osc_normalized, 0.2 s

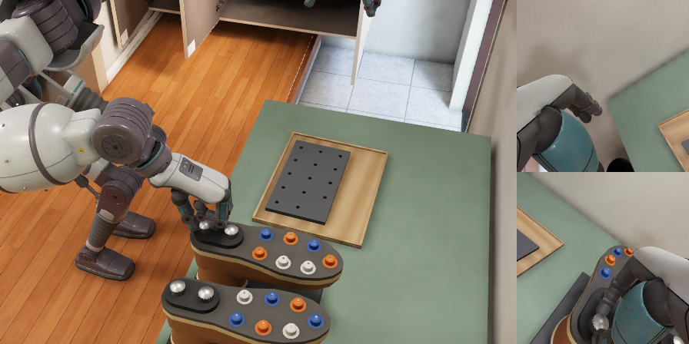R 627 -614 195, 0 1 -100, 100 8 1, 6, tips 17 37 152, 26 74 154, 9 54 86. L 760 -24 346, 0 0 -100, -100 0 0, 119, tips 22 14 152, 30 -130 154, 6 -130 154. Base. Camera 921 -1332 1052, -19 70 -69, 97 26 0

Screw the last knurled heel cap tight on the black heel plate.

[-0.002, 0.002, 0.000, -0.006, -0.002, -0.370, 1.00, 0.012, -0.001, 0.001, 0.000, 0.000, 0.000, 0.000, 0.001, -0.023, 0.000, 0.000, 0.000, 0.000, 0.000, 0.000, -1.00, 0.000, 0.000, 0.000, 0.000, 0.000, 0.000, 0.000, 0.000, 0.000, 0.000, 0.000, 0.000]
